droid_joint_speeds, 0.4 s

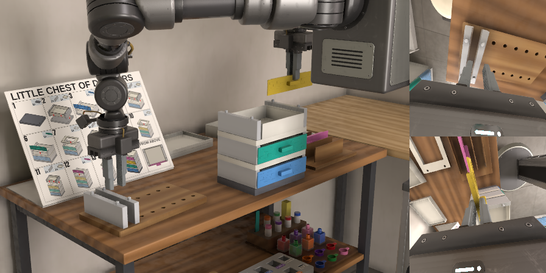R joints 112 19 -108 131 -69 8 114, 392 -138 1047, 0 0 -100, -100 7 0, 9. L joints 93 58 -124 100 -59 -4 -50, 459 454 874, 0 0 -100, 0 -100 0, 24. Torso joints 801. Camera -587 1286 1361, 65 -71 -28, -74 -68 0

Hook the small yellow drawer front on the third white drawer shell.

[0.00, -0.65, 0.20, 0.02, 0.07, 0.00, 0.73, 1.00, 0.00, -0.01, 0.00, -0.01, 0.00, 0.01, -0.01, 0.78, -0.001]
